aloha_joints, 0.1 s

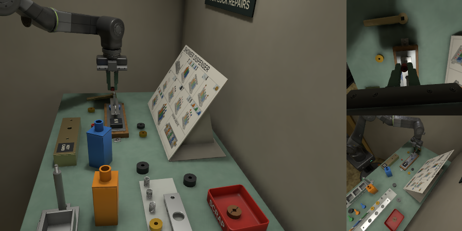R joints -43 54 46 0 81 -46, 590 406 105, -1 0 -100, 100 -1 -1, 14. Torso joints 409. Camera 551 -613 498, 25 86 -45, 97 -24 8
[-0.750, 0.934, 0.794, 0.004, 1.416, -0.809, 0.13, 0.409]

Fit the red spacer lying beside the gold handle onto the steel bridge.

[-0.741, 0.939, 0.786, 0.001, 1.419, -0.817, 0.00, 0.409]
